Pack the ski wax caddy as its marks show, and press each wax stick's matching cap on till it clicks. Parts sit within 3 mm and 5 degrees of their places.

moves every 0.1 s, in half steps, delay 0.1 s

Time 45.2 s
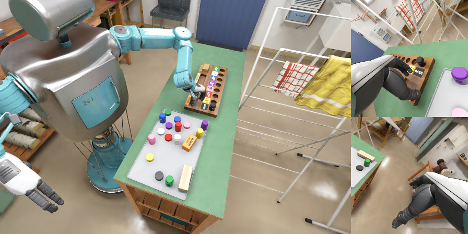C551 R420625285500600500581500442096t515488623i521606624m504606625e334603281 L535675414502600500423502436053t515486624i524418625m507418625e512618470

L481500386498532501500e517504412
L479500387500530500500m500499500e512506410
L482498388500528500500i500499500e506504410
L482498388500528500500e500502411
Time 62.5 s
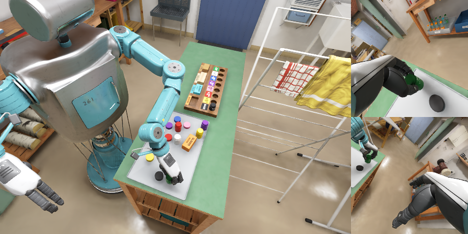C551 R420625285500600500581500442096t515488623i521606624m504606625e334603281 L502675315500600500424500565027t515473624i524431625m506431625e503617402

L500454500
L500474500
hold
hold
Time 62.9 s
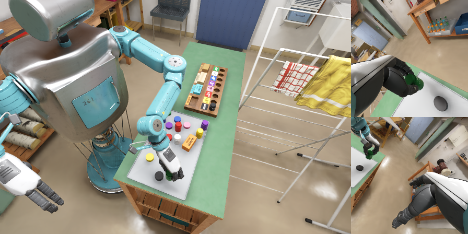C551 R420625285500600500581500442096t515488623i521606624m504606625e334603281 L501669315500600500424500565027t515473624i524431625m506431625e503614402

hold
B499503505
L500500500 B497513520
B493525537
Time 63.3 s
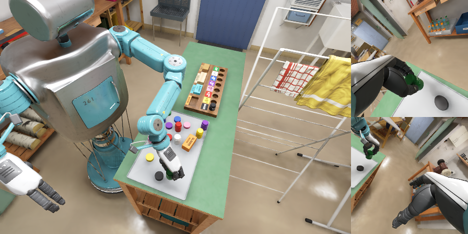C551 R421625285500600500582500443096t515488623i521606624m504606625e334603281 L503669317500600501423500564027t515473624i524431625m506431625e503614403

B491532546
B492530544
B495521532
B498510516
